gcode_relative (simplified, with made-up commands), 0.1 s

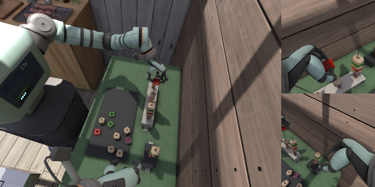R 545 -210 373, -8 41 -91, 98 18 0, 19, tips 13 17 104, 13 62 105, 5 36 62. L 602 131 251, 0 -46 -89, -100 1 0, 15, tips 14 -20 91, 14 -57 92, 6 -38 53. Base. Camera 566 -229 751, -4 51 -86, 98 17 6

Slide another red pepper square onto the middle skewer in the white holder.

T1 G91 G1 X-0.4 Y-0.1 Z0.2 A0.0 B0.0 C0.0 S19.5
T2 G91 G1 X0.0 Y-0.2 Z-8.7 A0.0 B0.0 C0.0 S0.6
T2 M100 (index) 0.1 0.9 -0.1
